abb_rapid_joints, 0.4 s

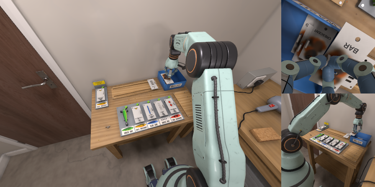R joints 17 38 64 1 69 -106, 574 -186 106, -1 -3 -100, 2 100 -3, 1, tips 0 -11 147, 6 4 145, -6 4 145. Torso joints 240. Base. Head -16 50. Camera 48 189 621, 62 -18 -77, -28 -96 0
MoveAbsJ [17.1,38.0,64.3,0.8,68.7,-106.2], vmax, fine, tool0;
g_MoveTo 0.8;
Set_thumb [0.0,-11.0,146.6];
Set_index [6.4,3.5,145.3];
Set_middle [-6.0,3.5,144.9];
Set_torso [240.0];
Set_base [0.0,0.0,0.0];
Set_head [-16.0,50.0];

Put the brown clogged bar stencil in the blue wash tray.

MoveAbsJ [20.1,45.8,50.0,0.5,74.7,-108.7], vmax, fine, tool0;
g_MoveTo 0.0;
Set_thumb [1.0,3.0,138.6];
Set_index [-2.1,-7.4,137.8];
Set_middle [2.0,-8.5,137.9];
Set_base [-0.1,0.1,0.0];
Set_head [-16.1,49.9];
